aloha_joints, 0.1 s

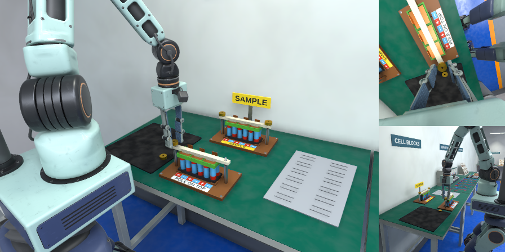R joints 132 -23 127 137 34 34 -117, 351 4 897, 0 0 -100, -100 7 0, 34. Torso joints 354. Base. Camera -180 -523 1300, 68 59 -44, 63 -78 -6
[2.298, -0.396, 2.223, 2.387, 0.586, 0.587, -2.043, 0.25, 0.354, 0.000, 0.000, 0.000]

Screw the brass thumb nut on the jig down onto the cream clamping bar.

[2.339, -0.376, 2.268, 2.387, 0.545, 0.576, -2.461, 0.09, 0.354, 0.000, 0.000, 0.000]
